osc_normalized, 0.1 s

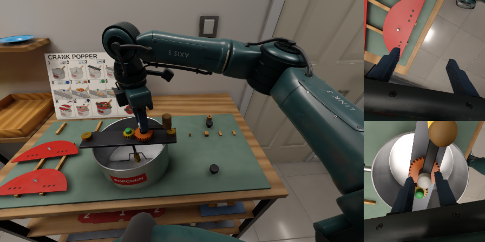R 451 19 1032, -1 0 -100, -96 -29 1, 34. L 364 360 1032, 0 -1 -100, -100 -8 0, 78. Base. Head -13 41. Camera 112 -19 1314, 74 -17 -65, -23 -97 0

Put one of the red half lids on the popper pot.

[-0.002, -0.006, 0.044, 0.000, 0.000, 0.000, 0.39, 0.026, 0.004, -0.020, 0.000, 0.000, -0.014, -0.41, 0.000, 0.000, 0.000, 0.000, 0.000]
